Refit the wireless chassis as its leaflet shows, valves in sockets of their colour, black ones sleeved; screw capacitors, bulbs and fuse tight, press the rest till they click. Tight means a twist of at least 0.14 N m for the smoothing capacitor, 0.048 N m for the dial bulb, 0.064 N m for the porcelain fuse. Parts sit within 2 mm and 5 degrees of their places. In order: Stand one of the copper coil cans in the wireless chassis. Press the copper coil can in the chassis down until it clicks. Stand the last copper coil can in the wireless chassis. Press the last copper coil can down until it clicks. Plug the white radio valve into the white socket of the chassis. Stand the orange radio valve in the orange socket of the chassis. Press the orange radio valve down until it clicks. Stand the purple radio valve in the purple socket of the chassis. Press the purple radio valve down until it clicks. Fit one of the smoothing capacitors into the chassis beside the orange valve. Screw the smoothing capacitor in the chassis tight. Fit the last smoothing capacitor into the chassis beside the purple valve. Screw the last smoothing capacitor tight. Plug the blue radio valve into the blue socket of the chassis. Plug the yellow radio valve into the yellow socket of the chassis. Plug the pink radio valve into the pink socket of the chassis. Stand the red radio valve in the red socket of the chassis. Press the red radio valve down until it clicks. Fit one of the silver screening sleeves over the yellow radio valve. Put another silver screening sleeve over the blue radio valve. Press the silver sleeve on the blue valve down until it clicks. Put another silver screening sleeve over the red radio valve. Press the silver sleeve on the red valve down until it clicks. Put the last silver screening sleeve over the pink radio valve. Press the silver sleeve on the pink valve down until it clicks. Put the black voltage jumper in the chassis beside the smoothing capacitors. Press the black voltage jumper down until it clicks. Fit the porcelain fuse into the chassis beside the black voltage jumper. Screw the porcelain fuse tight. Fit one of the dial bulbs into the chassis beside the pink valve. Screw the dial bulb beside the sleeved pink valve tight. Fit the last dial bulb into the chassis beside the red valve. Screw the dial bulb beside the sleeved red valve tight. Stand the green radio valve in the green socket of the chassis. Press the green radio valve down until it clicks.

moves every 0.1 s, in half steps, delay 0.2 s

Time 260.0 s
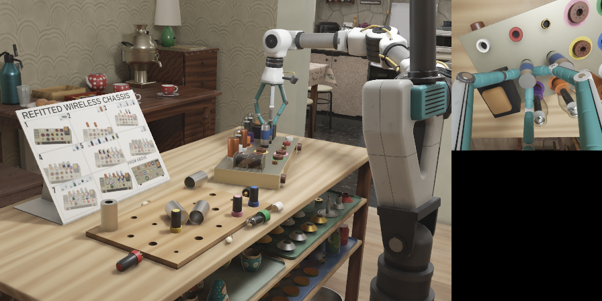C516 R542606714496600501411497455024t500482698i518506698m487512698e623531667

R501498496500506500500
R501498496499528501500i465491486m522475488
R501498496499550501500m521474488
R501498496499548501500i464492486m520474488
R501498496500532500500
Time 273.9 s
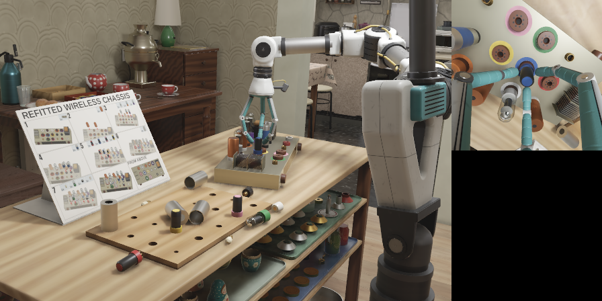C516 R531608670499600498479498402033t500478699i520511699m480511699e621529667

R500456497
R500472497
hold
hold
hold
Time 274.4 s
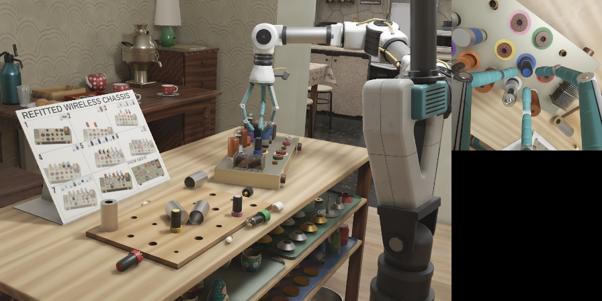C516 R531599670499600498479498402033t500477699i520511699m480511699e621526666

hold
B499503500
B498513500
R500500494 B495527500
B492542500
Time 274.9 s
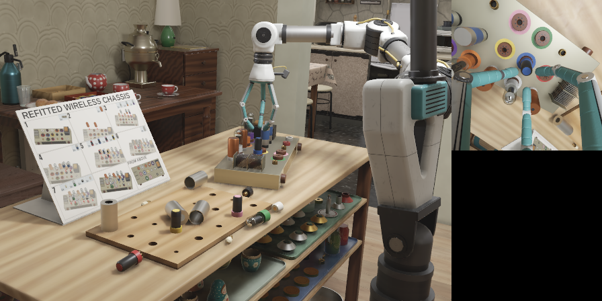C516 R530599670499600497479497402033t500477699i520511699m480511699e620526664

B490553500
B490560500
B489561500
B489559500
B490553500
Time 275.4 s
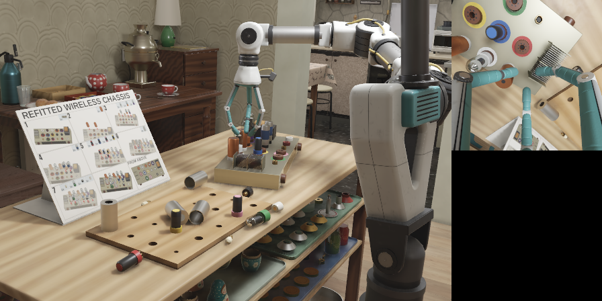C516 R514598644499600498479498402033t500477699i520511699m480511699e604525640

B492544500
B494532500
B496519500
hold
hold
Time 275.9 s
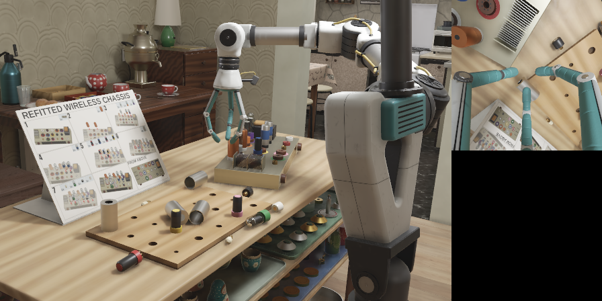C516 R503598626499600498479498402033t500477699i520511699m480511699e595526623

hold
hold
hold
hold
hold
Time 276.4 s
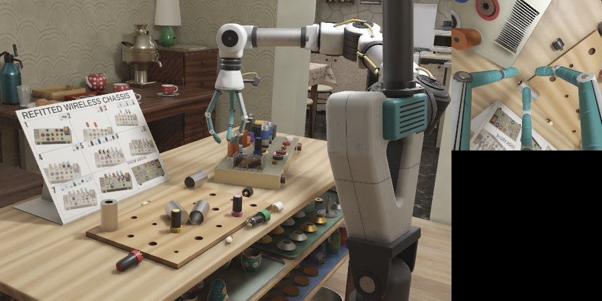C516 R505599628499600498479497402033t500477699i520511699m480511699e595526623

hold
hold
hold
R496492483
R491484468500498500500
R480482436500492500500
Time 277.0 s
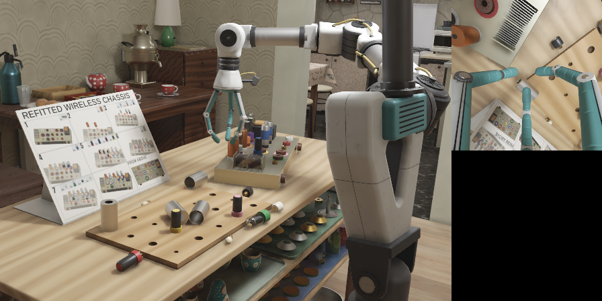C516 R504598627499600498479498402033t500477699i520511699m480511699e594526623

R473490408500484500500
R461500379503472500500
R454508359503460500500t500499500i501501500
R451512345503452500500e430484480
R449514341500448500500
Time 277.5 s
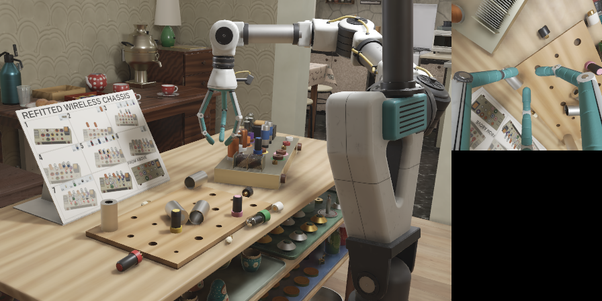C516 R498596609499600499492499400033t500477699i520511699m480511699e587523621

R452518341500446500500
R451520343500444500500
R451526343500444500500
R451530343500446500500m499501500
R452536344500448500500e395502446
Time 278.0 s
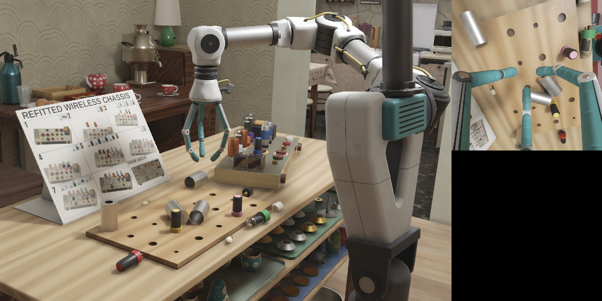C516 R488600578500600500530500404035t500476699i521512699m480511699e569522614

R454540351500450500500
R458542365500458500500
R464544384500470500500
R474542412
R484538437499492501500
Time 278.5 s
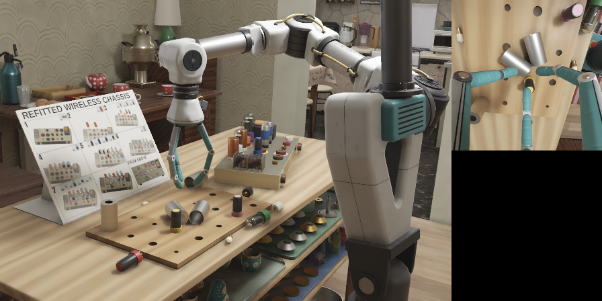C516 R479607549501600500558500419036t500476699i521512699m479512699e548523603

R491524462
hold
R498506493
hold
hold
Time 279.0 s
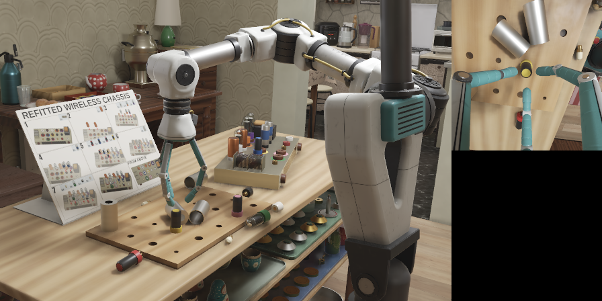C516 R476612541500600500561500421036t500476699i521512699m479512699e542526599

hold
R500516497501498501500
R500532497
R500544497503498500500
R500546497
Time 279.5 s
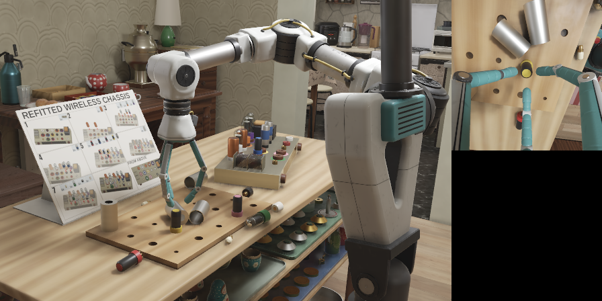C516 R476614541500600500562500421036t500476699i521512699m479512699e542527599

R500540497
R500534497t500502500i498499500m502499500
Rt500504500i496498500m504498500
hold
Rt500504500i496498500m504498500
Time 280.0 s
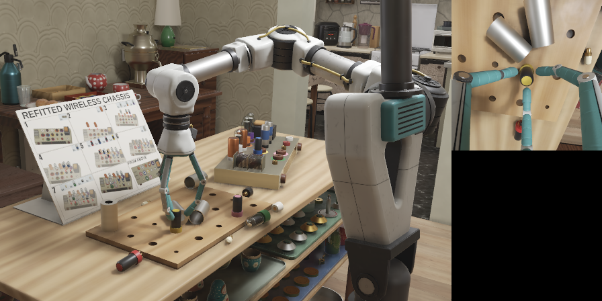C516 R476621541500600501562500422032t500478699i519511699m481511699e541530599

Rt500504500i496498500m504498500
Rt500501500i499499500m501499500
R501502499t500508497i489494496m511493496
Rt500518493i477486490m524486490
R501500499t500520493i474485489m526485489
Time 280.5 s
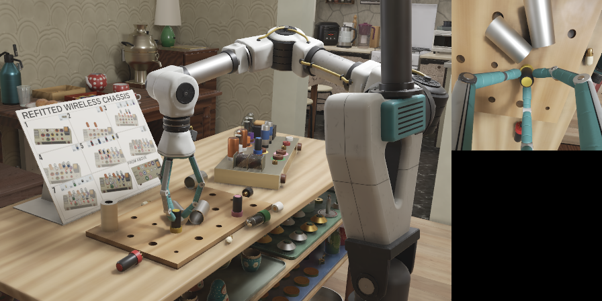C516 R476622541500600501562500422021t500483699i514509699m485509699e540530599

R500490497t500521493i473484488m527485488
R500480497i473484487m527484487
R500474497t500521492
R500474497
R500472497i473483487
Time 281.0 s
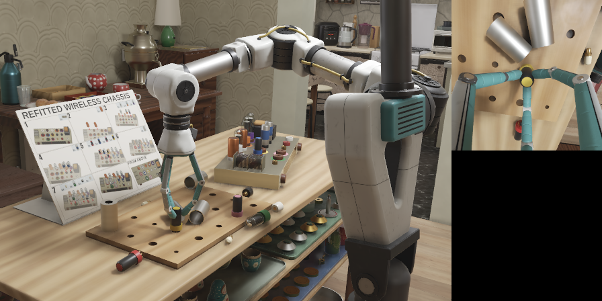C516 R476619541500600501562501422018t500485698i513508698m487508698e541529599

R501466499
R501440501t500521492i472482486m528483486
R506412508
R513394525t500523491i470481485m530483485
R521394546i469481485m531482485
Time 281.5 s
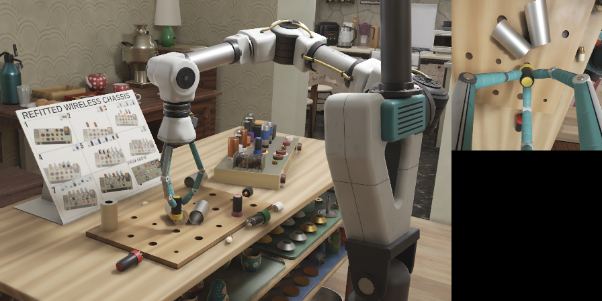C516 R476610542500600501562501422018t500485698i513508698m487508698e543525599

R532410578t500524491i468481484m531482484
R544428607i468480484m532481484e588470549
R553450629t500525490i467480483m533481483
R560464643i467479483
R563476648i466479482m533480483
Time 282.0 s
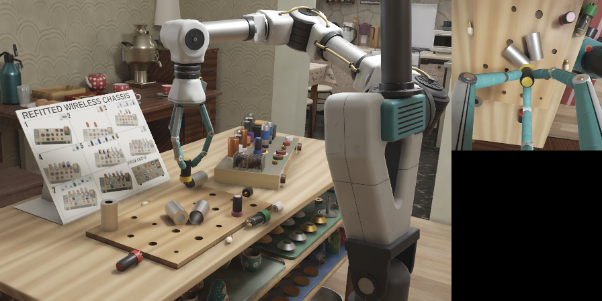C516 R483592558500600500562501422017t500485698i513508698m487508698e558517607

R562484653
R563488651
R563490651e601514537
R563492651e598516532
R562494653e592518526
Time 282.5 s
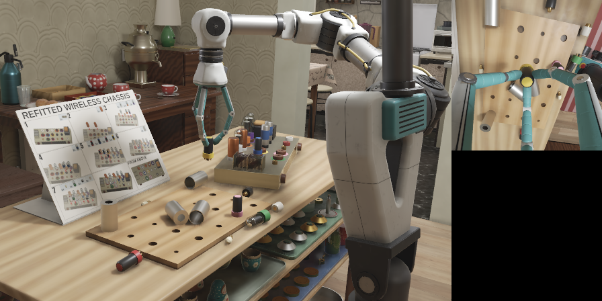C516 R495588589500600500562500422017t500485698i513508698m487508698e580521618

R563496651e583520521
R562498653e577516516
R562500653
R562500653
R563500651
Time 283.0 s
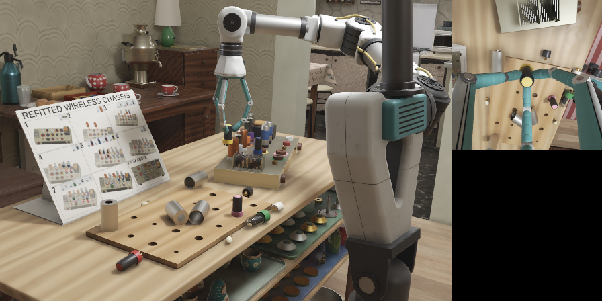C516 R508587621500600500562500422017t500485698i513508698m487508698e597524622

R565502652
R565504652
R563506651m534481482
R563510651e503512503
R562514650e490508502
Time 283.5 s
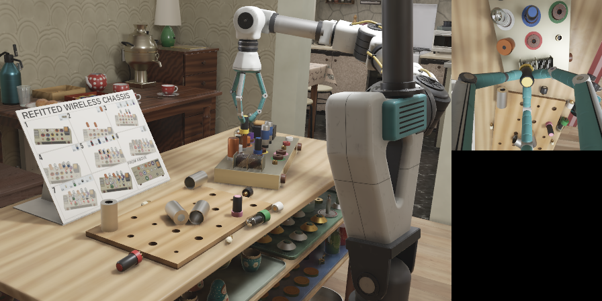C516 R521587652500600500562500422017t500485698i513508698m487508698e605529624

R558524639
R552534622
R540552593
R527564565i466478481m534480482
R516568536
